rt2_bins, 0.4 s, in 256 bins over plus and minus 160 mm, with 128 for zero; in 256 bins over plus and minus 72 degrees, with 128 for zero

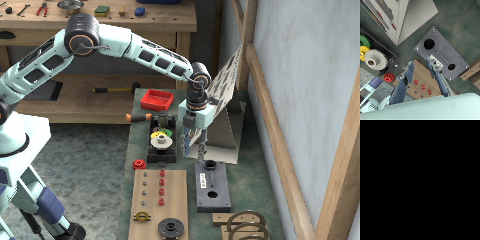R 601 162 96, 0 0 -100, 94 -33 0, 42. Base. Camera 799 -1054 1051, -16 81 -56, 98 22 3

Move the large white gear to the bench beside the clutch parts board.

0 72 165 132 128 128 73 177 128 128 128
